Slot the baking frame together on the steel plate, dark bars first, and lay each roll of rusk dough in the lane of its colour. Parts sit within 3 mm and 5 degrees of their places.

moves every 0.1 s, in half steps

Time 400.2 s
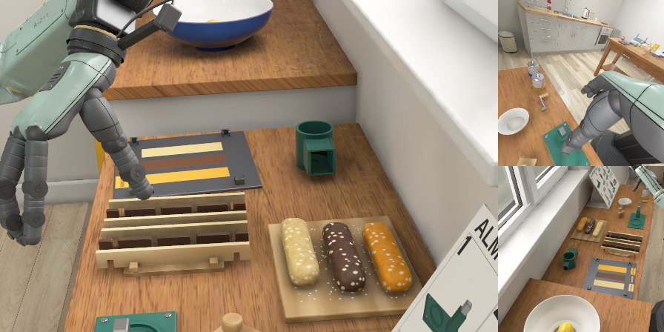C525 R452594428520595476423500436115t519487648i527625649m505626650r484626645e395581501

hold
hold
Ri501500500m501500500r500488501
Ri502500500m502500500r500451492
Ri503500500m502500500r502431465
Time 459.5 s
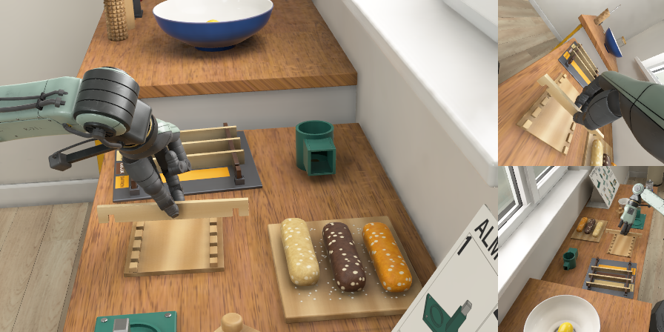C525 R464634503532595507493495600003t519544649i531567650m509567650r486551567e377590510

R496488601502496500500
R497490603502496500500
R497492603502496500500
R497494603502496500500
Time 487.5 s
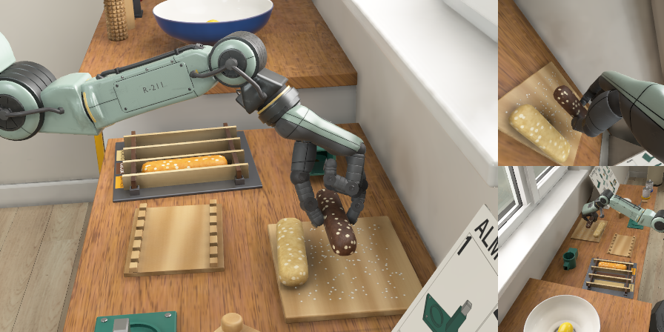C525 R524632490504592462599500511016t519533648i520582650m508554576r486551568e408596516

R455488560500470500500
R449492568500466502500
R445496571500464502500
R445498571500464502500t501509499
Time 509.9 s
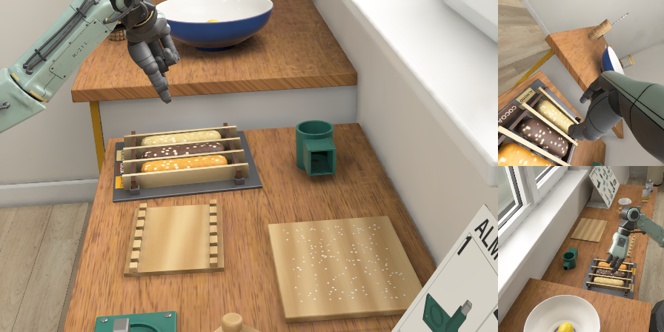C525 R452619594531595505485500599038t519516649i520595650m508552590r486548580e377611536

hold
hold
hold
hold
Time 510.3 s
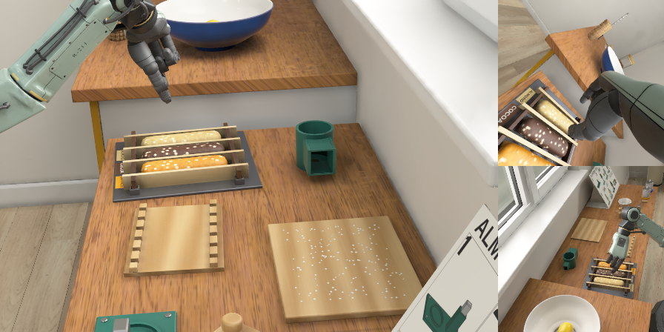C525 R452619594531595505485500599038t519516649i520595650m508552590r486548580e377611536

done
